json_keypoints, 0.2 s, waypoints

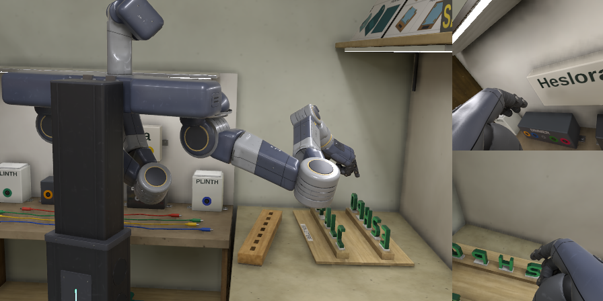R 442 -509 1107, 47 11 -87, 22 -98 0, 72, tips 15 -12 123, 15 105 124, 6 44 75, -10 40 67, -22 38 62. L 387 228 1182, 34 20 -92, -53 -77 -36, 96, tips 15 12 123, 21 -106 124, 4 -106 125, -13 -107 122, -28 -104 102. Base. Camera -1126 -644 1462, 94 29 -19, 30 -95 3
{"right": {"points": [385.7, -522.2, 1212.3, 432.2, -464.3, 1107.4, 452.5, -554.0, 1107.1], "thumb": [15.1, -12.3, 123.0], "index": [15.5, 105.5, 123.8], "middle": [6.4, 43.8, 75.0], "ring": [-10.0, 40.1, 67.1], "little": [-21.6, 38.4, 62.0]}, "left": {"points": [346.7, 204.5, 1292.2, 356.7, 183.5, 1160.9, 417.8, 272.9, 1202.5], "thumb": [15.0, 12.0, 123.1], "index": [21.1, -105.6, 124.2], "middle": [4.0, -106.2, 125.3], "ring": [-12.6, -106.9, 121.5], "little": [-28.1, -104.4, 102.2]}, "base": [0.0, 0.0, 0.000]}

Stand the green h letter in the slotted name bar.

{"right": {"points": [393.2, -531.9, 1210.8, 440.8, -479.7, 1105.9, 458.7, -557.4, 1105.7], "thumb": [15.1, -2.3, 124.0], "index": [15.5, 95.9, 124.8], "middle": [6.5, 43.7, 74.8], "ring": [-10.3, 40.2, 67.1], "little": [-21.6, 39.5, 59.9]}, "left": {"points": [346.6, 204.4, 1292.2, 356.7, 183.3, 1161.0, 417.7, 272.8, 1202.6]}}
